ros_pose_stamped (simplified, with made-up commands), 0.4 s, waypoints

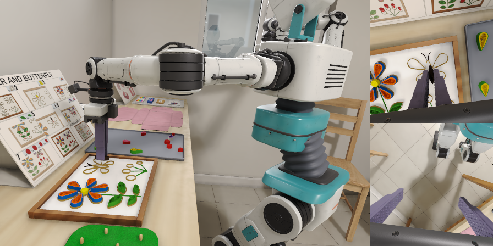R 312 -203 273, 0 0 -100, 0 100 0, 128. L 335 590 51, 0 0 -100, 74 -68 0, 12. Base. Camera -318 856 370, 71 -65 -28, -65 -75 9
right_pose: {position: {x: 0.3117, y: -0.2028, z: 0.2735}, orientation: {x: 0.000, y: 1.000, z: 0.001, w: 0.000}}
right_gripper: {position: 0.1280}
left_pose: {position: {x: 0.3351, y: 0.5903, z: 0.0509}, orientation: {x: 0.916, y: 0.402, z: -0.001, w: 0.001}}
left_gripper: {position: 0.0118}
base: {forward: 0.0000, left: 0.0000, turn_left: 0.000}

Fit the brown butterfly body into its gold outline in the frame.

right_pose: {position: {x: 0.3119, y: -0.2028, z: 0.2734}, orientation: {x: 0.000, y: 1.000, z: 0.001, w: 0.000}}
left_pose: {position: {x: 0.3339, y: 0.5945, z: 0.0466}, orientation: {x: 0.912, y: 0.411, z: -0.001, w: 0.002}}
left_gripper: {position: 0.0081}
